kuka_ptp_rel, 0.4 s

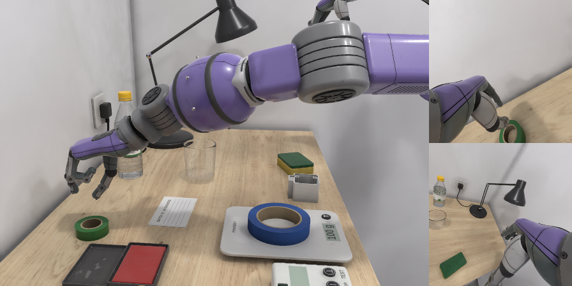R joints 143 8 -79 94 -100 100 -95, 464 90 330, 0 0 -100, 100 0 0, 96, tips 15 -12 123, 21 106 124, 4 106 125, -13 107 122. L joints -43 108 42 61 54 -34 73, 539 706 80, 17 23 -96, -58 -76 -29, 13, tips 15 -27 124, 15 -66 125, 7 -43 74, -10 -40 66. Torso joints 427. Camera -145 946 399, 74 -60 -31, -63 -78 0

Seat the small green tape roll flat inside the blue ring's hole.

R: PTP_REL {A1 -0.06, A2 0.00, A3 -0.04, A4 -0.12, A5 -0.05, A6 -0.07, A7 -0.12}
L: PTP_REL {A1 -3.12, A2 2.71, A3 -0.23, A4 -3.28, A5 1.01, A6 0.60, A7 2.98}
L: GRIP(13.2)
